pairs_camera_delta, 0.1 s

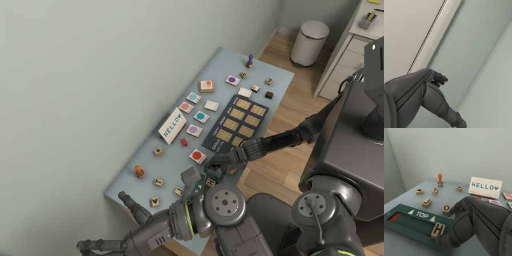R 79 185 974, -30 86 42, -84 -44 32, 29, tips 12 10 104, 12 68 105, 5 36 59, -9 34 51, -18 33 46. L -146 154 423, -89 -18 43, 44 -64 64, 81, tips 13 10 103, 18 -89 104, 3 -89 105, -11 -90 102, -24 -88 86. Base. Camera 1828, -3 -54 -84

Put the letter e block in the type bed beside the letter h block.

R: position x=+18 y=-59 z=+10 rotation rx=+0.8 ry=+4.7 rz=+7.1 grip=+1 thumb thumb_x=+0 thumb_y=-1 thumb_z=+0 index index_x=+0 index_y=+1 index_z=+0 middle middle_x=+0 middle_y=+0 middle_z=+3 ring ring_x=+0 ring_y=+0 ring_z=+2 little little_x=+0 little_y=+0 little_z=+1 | L: position x=+0 y=+0 z=+0 rotation rx=-0.1 ry=+0.0 rz=+0.0 | base forward=+0 left=+0 turn_left=+0.0
